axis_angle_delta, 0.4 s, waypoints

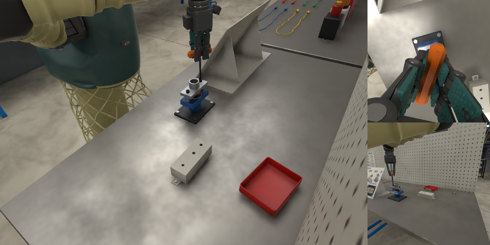R 605 -36 1080, 0 0 -100, 83 -55 0, 17. Base. Camera 1015 -677 1458, -46 58 -67, 82 57 -6

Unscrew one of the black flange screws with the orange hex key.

position: 0.1 -0.1 0.6; rotation: 0.01 0.02 -1.00 16.1; gripper: 0.0
